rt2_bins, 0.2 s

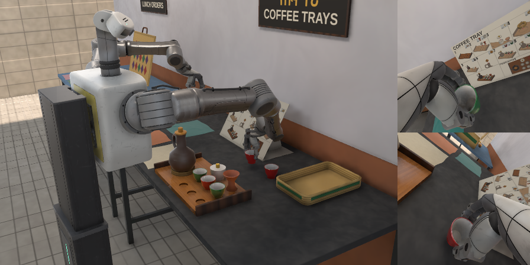R 711 76 76, 2 0 -100, 23 97 0, 49, tips 13 16 134, 26 81 136, 7 83 135, -11 44 61. L 639 427 303, 1 0 -100, -98 -21 0, 49, tips 13 -17 134, 26 -82 136, 7 -83 135, -11 -47 60. Base. Camera -377 -1197 828, 50 79 -36, 84 -55 -4

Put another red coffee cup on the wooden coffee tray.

0 121 128 156 127 129 134 169 128 128 128 128 128 128 128 128 128 128 129 128 128 128 128 128 128 128 170 128 129 128 128 128 128 128 128 128 128 128 128 128 128 128
